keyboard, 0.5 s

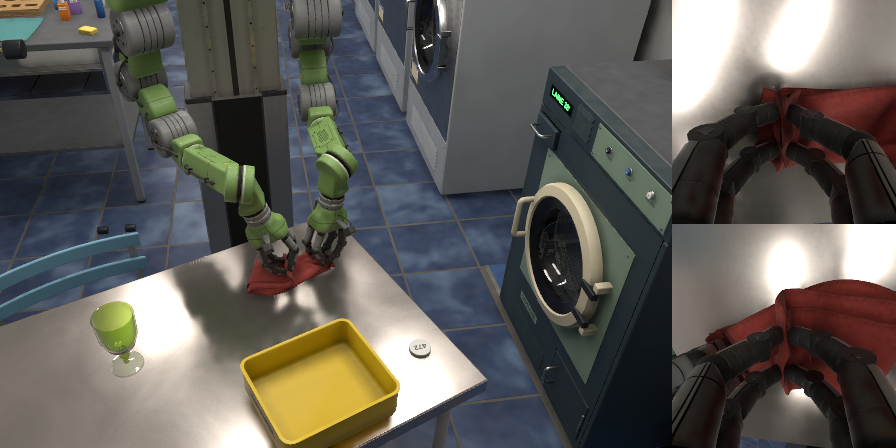R -121 971 1106, 34 94 7, -92 34 -20, 1, tips 19 -6 148, 18 11 148, -18 8 148, -18 -8 148. L -37 995 1158, -15 99 -7, -79 -16 -59, 2, tips 18 7 146, 18 -11 147, -18 -10 147, -18 8 146. Base. Camera 1016, 0 61 79, 100 0 0

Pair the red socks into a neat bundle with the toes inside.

R> r7 s1 z6 thumb 0 -38 21 index 0 45 31 middle 0 47 31 ring 0 -46 31 L> x2
